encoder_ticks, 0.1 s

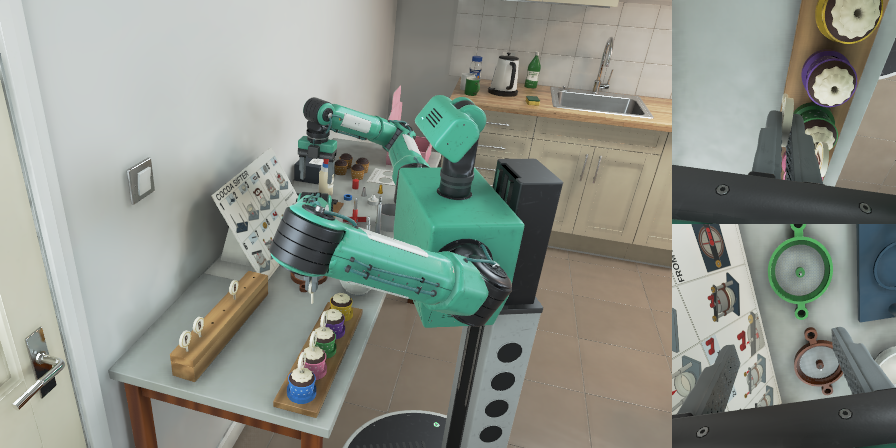R joints 93 98 -65 130 -72 112 -31, 328 -469 243, 1 0 -100, -92 40 -1, 77. L joints 118 16 -105 124 109 -72 -13, 377 -5 155, 1 1 -100, -92 40 0, 5. Torso joints 591. Camera 483 1141 930, -12 -88 -47, -99 12 4
3111,3158,1314,3522,1233,3318,1694,77,3390,2235,858,3453,3293,1233,1897,5,591

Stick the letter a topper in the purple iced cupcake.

3111,3157,1314,3522,1233,3318,1695,77,3391,2223,866,3483,3291,1243,1939,0,591
